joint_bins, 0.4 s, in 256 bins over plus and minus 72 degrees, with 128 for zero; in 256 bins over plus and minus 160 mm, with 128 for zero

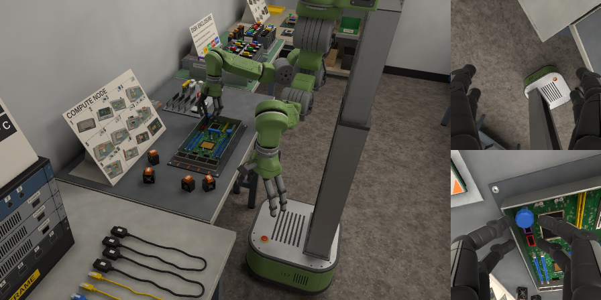R joints -26 5 32 72 145 126 -4, 490 44 62, 4 19 -98, -98 21 0, 32, tips 19 -25 146, 18 23 146, -18 23 147, -18 -23 146. L joints 85 -17 82 50 67 -156 126, 114 607 179, 0 0 -100, 81 -58 0, 126, tips 18 74 147, 18 -74 147, -18 -74 147, -18 74 147. Torso joints 744. Base. Camera -8 1360 863, 24 -78 -58, -94 -33 4

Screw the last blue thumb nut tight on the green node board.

129 132 136 111 124 140 56 73 127 128 129 128 128 128 128 128 128 128 128 128 128 128 128 128 128 128 128 255 128 128 128 128 128 128 128 128 128 128 128 128 128 128 128 128
